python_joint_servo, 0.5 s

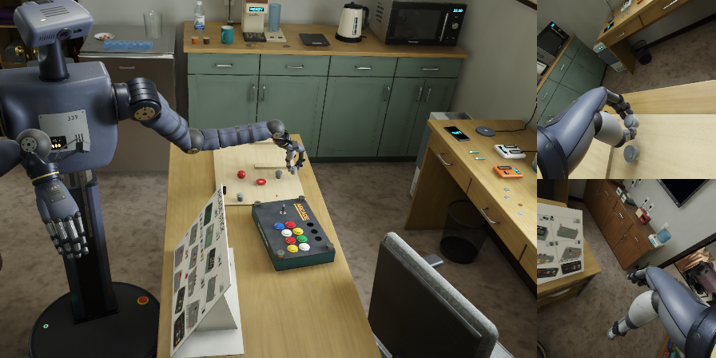R joints 85 29 -70 116 59 -94 65, 499 -34 352, 0 0 -100, 97 26 0, 96, tips 15 -12 123, 21 106 124, 4 106 125, -13 107 122, -28 104 102. L joints -28 32 83 72 15 -65 28, -10 825 62, 0 0 -100, 24 -97 0, 22, tips 15 -26 124, 24 -64 125, 6 -63 125, -10 -41 58, -21 -40 53. Torso joints 769. Base. Camera 1470 -32 1130, -74 38 -55, 41 91 7
right.servo_j([1.492, 0.510, -1.225, 2.030, 1.032, -1.633, 1.140])
right.gripper.move(0.096)
right.move_thumb(0.015, -0.012, 0.123)
right.move_index(0.021, 0.106, 0.124)
right.move_middle(0.004, 0.106, 0.125)
right.move_ring(-0.013, 0.107, 0.122)
right.move_little(-0.028, 0.104, 0.102)
left.servo_j([-0.485, 0.550, 1.449, 1.254, 0.256, -1.136, 0.496])
left.gripper.move(0.022)
left.move_thumb(0.015, -0.026, 0.124)
left.move_index(0.024, -0.064, 0.125)
left.move_middle(0.006, -0.063, 0.125)
left.move_ring(-0.010, -0.041, 0.058)
left.move_little(-0.021, -0.040, 0.053)
torso.move(0.769)
base.move(0.000, 0.000, 0.000)

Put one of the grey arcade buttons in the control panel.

left.servo_j([-0.418, 0.593, 1.285, 1.409, 0.278, -1.251, 0.501])
left.gripper.move(0.007)
left.move_thumb(0.016, -0.038, 0.122)
left.move_index(0.023, -0.058, 0.124)
left.move_middle(0.006, -0.058, 0.123)
left.move_ring(-0.011, -0.042, 0.056)
left.move_little(-0.021, -0.041, 0.051)
base.move(0.000, 0.000, -0.001)
